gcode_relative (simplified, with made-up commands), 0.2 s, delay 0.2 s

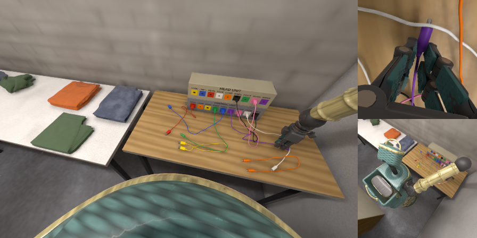R 649 -422 51, 0 0 -100, -97 25 0, 13. Base. Camera 127 23 703, 62 19 -76, 30 -96 0

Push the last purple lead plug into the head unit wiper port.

G91 G1 X8.5 Y13.7 Z42.8 A0.0 B0.1 C18.7 S0.4
